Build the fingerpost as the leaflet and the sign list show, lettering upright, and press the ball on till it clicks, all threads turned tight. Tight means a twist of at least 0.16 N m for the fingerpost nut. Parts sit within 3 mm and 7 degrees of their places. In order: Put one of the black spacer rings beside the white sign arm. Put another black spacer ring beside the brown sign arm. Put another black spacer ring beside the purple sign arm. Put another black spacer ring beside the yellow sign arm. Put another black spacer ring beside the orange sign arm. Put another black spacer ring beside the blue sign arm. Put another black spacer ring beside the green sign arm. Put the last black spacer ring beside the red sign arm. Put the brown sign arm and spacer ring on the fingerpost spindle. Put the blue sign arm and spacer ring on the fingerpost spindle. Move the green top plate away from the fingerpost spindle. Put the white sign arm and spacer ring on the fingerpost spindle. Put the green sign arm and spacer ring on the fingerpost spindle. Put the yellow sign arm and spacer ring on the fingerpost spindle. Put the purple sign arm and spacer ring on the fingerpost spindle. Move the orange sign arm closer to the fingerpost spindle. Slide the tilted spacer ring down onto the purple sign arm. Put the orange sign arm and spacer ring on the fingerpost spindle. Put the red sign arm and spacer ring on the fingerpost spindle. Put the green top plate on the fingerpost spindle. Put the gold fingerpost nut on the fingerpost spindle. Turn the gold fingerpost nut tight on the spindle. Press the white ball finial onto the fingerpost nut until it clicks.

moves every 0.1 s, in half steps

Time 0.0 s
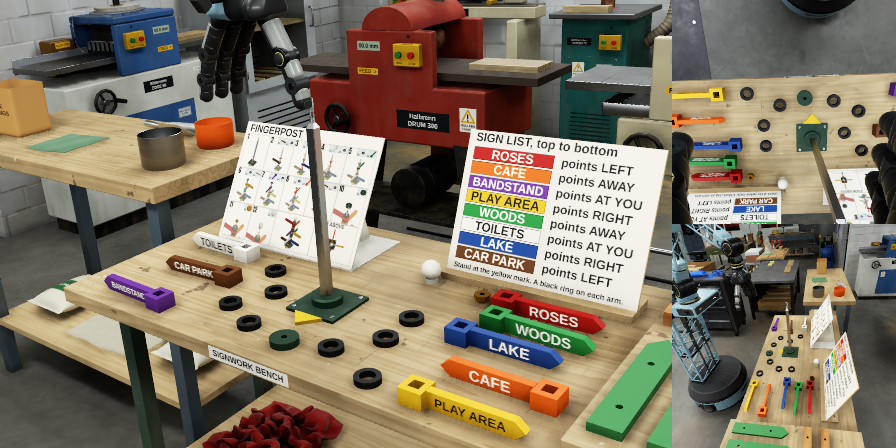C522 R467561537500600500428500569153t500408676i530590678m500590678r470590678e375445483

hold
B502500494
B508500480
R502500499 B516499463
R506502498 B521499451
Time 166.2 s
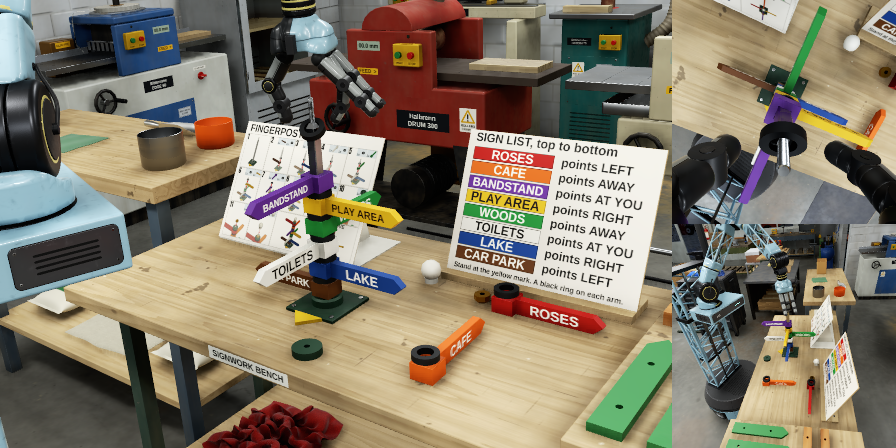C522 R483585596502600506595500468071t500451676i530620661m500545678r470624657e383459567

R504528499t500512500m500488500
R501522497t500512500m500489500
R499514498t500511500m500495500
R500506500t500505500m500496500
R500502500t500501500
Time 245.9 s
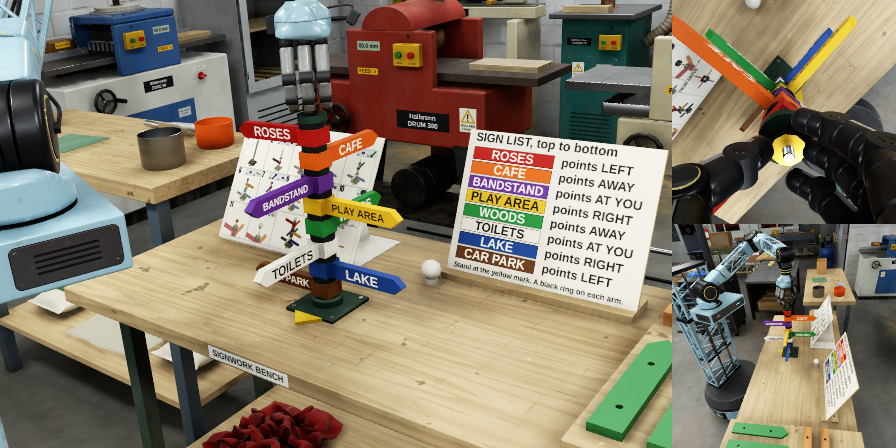C522 R483579598500600497490497401025t500478676i530515676m500526679r470513676e367502604

R500500500500590500500m500488496r500502500e508550527
R499498498500590500500m500487496r500502501e507550525
R499500498502590499500t500507498m500486496r500500501
R499500498502590499500t500509497i500499500m500486496r500499500e512542519
R499500498501590502500t500510497e512544521
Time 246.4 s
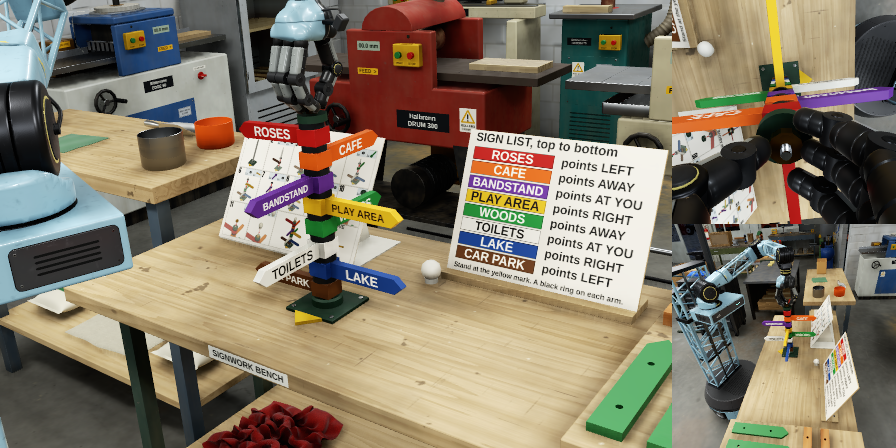C522 R483579597498600498420497440025t500477676i530516676m500524679r470514677e369515610

R500500500501588502500
R499500498500560500500t500510497m500488496
R497500499500524500500t500509497
Re501506502
Ri500501500
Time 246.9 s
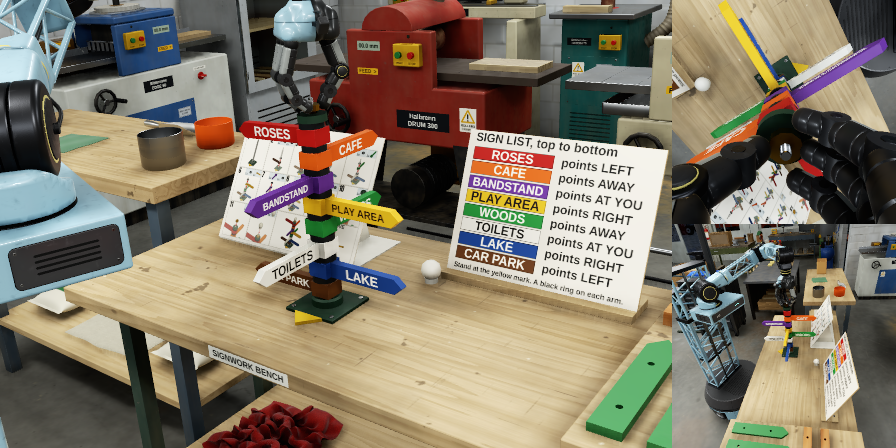C522 R483579597497600499404497472025t500476676i530515676m500524679r470514676e371521612

hold
Rt500508497m500490497
R496500500t500503499i500499500m500496499
R495500498500494500500t500499500i500499500m500501500
R495500498500476500500i500501500r500501500
R496500500501456502500r500502500e495478491
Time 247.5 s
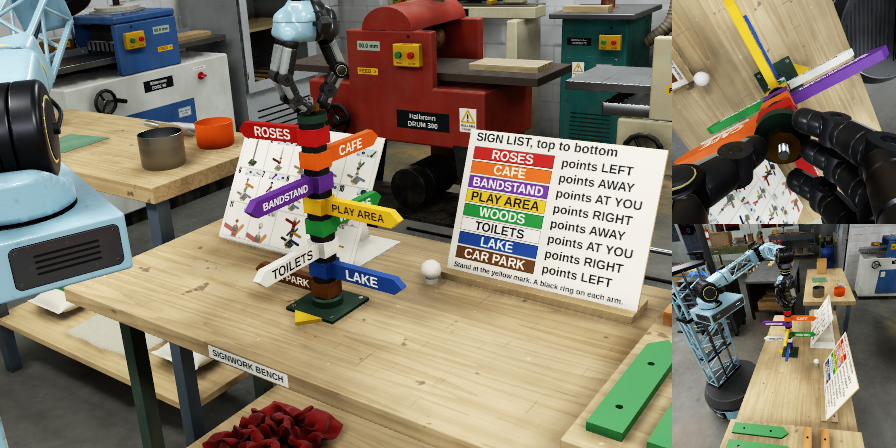C522 R483579597497600499408497461028t500473677i530516676m500525679r470514676e370520612

R497500499501434502500t500500499i500502500m500502500
R500500500500416500500t500500499i500503500m500503500r500503500e489460483
R497498499500408500500t500496500i500508501m500506500r500508501
R499498498498406501500t500492499i500512501m500508499r500513501e488456479
R501498497497406499500i500511501m500505499r500513501
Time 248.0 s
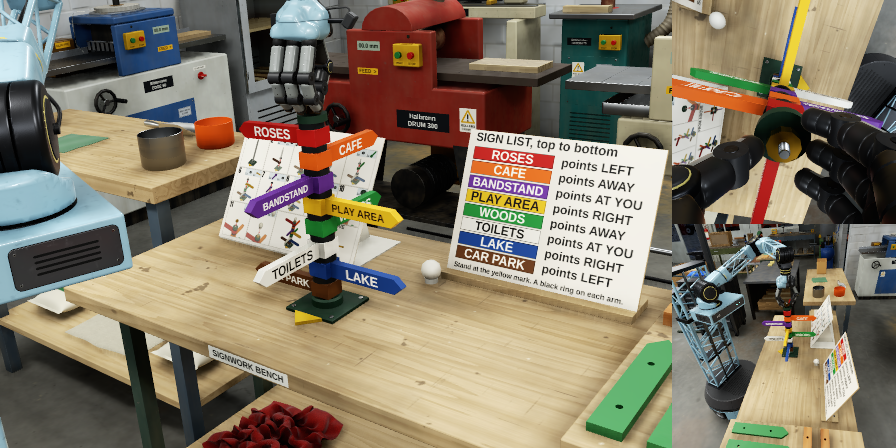C522 R483579597498600497461496408039t500469676i530525677m500531678r470524677e369509607

R500500500499408498500t500496500i500508501m500502500r500509501e489456476
R498500501500410500500t500499500m500499500
R502500499500410500500e495448470
R502498499500408500500
R499498498500410500500r500501500e497444465
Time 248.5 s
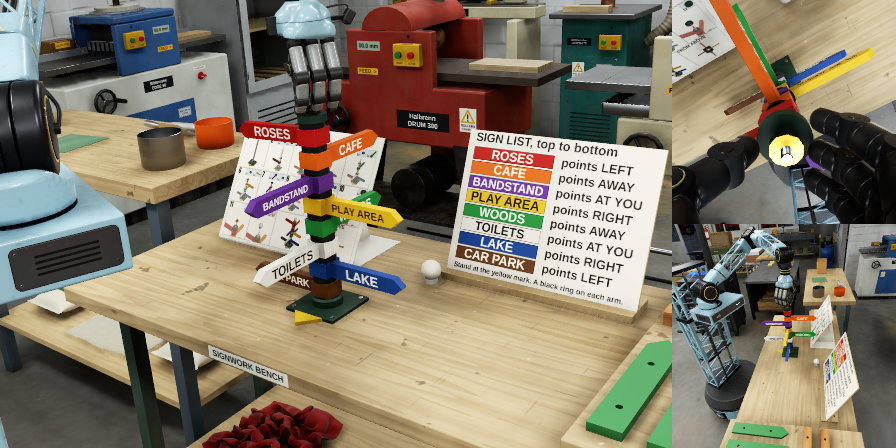C522 R483579597501600497543497410042t500466676i530530678m500532678r470530678e367496600

R499498498500410500500
R499500498499408498500e502444461
R502500499499406498500
R500500500500406500500e510442453
R501498497500406500500
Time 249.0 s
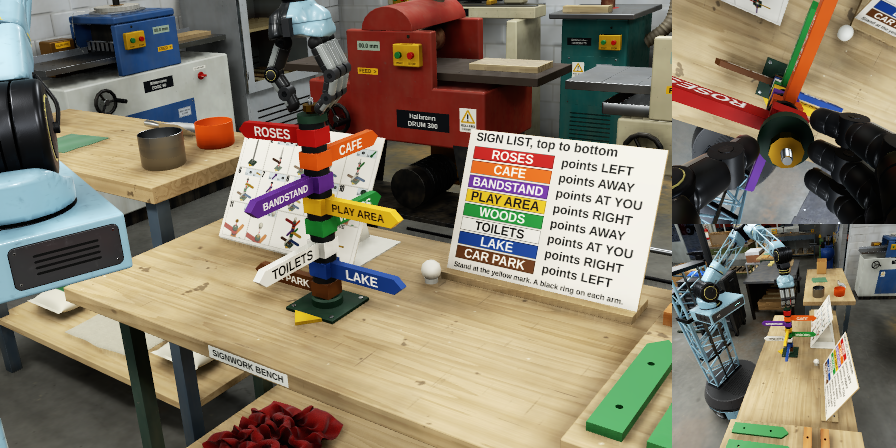C522 R482579597503600499596497473042t500466676i530530678m500531678r470531678e369480588

R501498497500406500500e520442445
R499498498500406500500
R499500498498406501500e528446444
R502500499500404500500
R502500499500402500500e536450442
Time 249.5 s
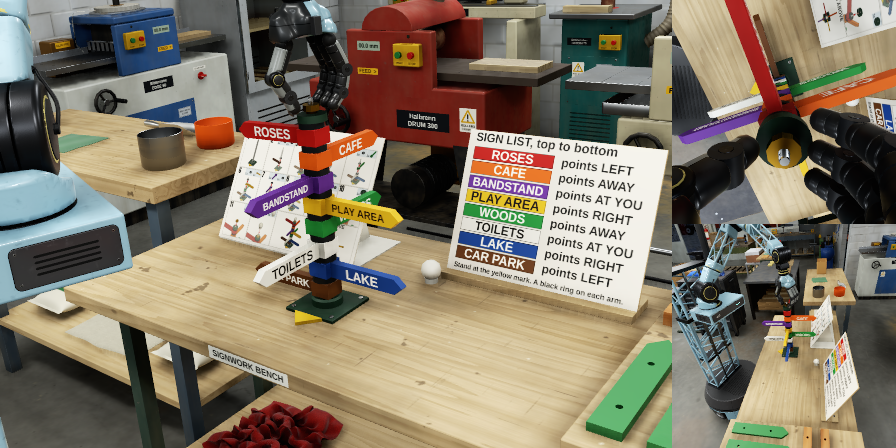C522 R483579597502600502582497557042t500466676i530530678m500531678r470531678e377465573

R501498497500402500500
R499500498500402500500e537460445
R500500500500400500500
R502500499500400500500e538470454
R502498499500402500500
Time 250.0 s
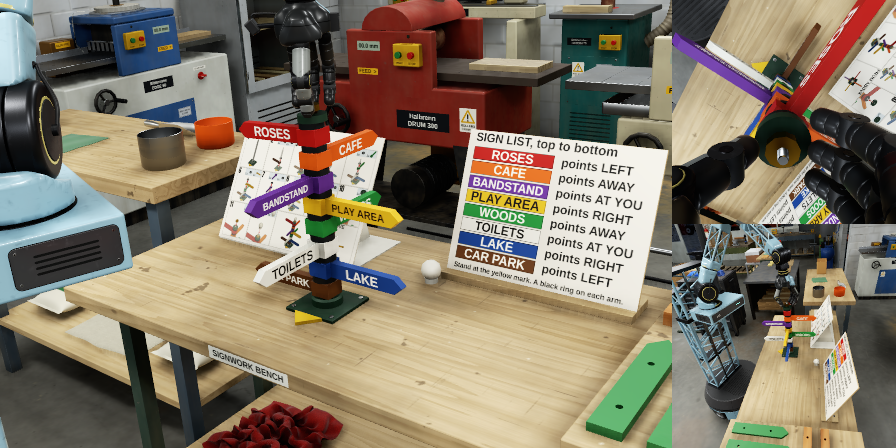C522 R483579597500600503505497600042t500466676i530530678m500531678r470531678e387454559

R502500499500404500500e535480461
R500500500500404500500
R500500500500406500500e528488472
R502498499500406500500
R502500499500406500500
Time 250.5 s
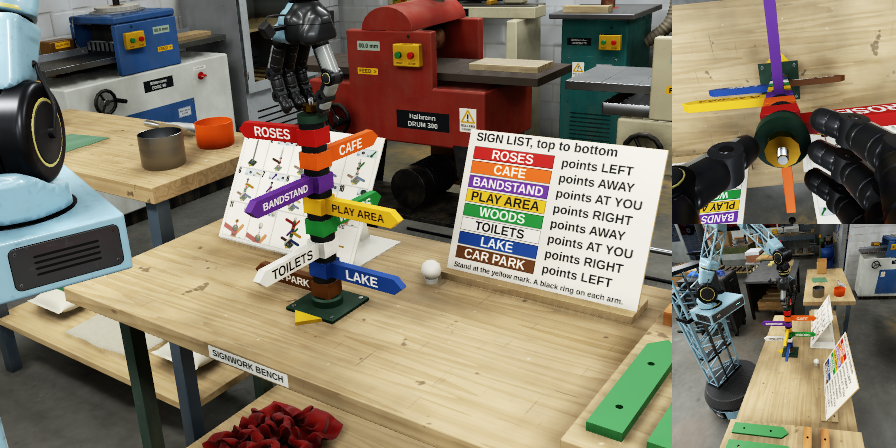C522 R482579597497600502426496567042t500466676i530530678m500531678r470531678e396450550

R502500499500406500500e525492480
R500500500500406500500
R498500501500406500500
R500500500500430500500e513498489
R501498497500466500500
